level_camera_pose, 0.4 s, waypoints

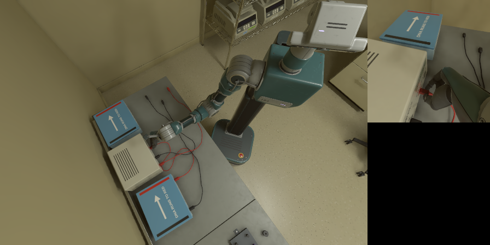R -235 1029 275, -27 83 -49, -45 34 83, 2, tips 14 35 124, 17 57 125, 7 45 62, -10 43 56, -22 42 51. Base. Camera 1077, -4 92 38, 100 5 0
R441757319473583451455534583002t500500500i500500500m500500500r500500500l500500500 B500500500

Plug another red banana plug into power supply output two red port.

R441757318472583451455534583005t499497500i499503500l501499501
